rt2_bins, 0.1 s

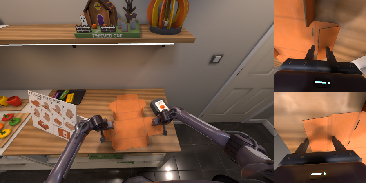R 495 -221 16, 26 3 -97, -1 100 3, 81. L 493 152 45, 26 -13 -96, -1 99 -14, 38. Base. Head -7 46. Camera 134 -12 785, 69 -8 -72, -12 -99 0

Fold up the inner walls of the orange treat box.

0 128 128 128 128 128 128 70 128 133 122 134 128 128 142 128 128 128 128 128
